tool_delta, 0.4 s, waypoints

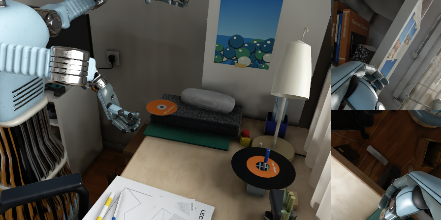R -97 568 880, 96 0 -29, 0 100 0, 26, tips 16 68 127, 25 111 128, 6 110 127, -11 111 123, -28 114 106. L 9 190 1035, 29 35 -89, -95 3 -30, 108, tips 16 -23 126, 25 -155 127, 6 -155 127, -11 -156 122, -28 -156 103. Camera 642, 1 52 86, 100 -1 0

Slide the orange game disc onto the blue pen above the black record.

R373510472500503500501t500500501i500500500m500501500r500500500l500500500 L500500499500500500500
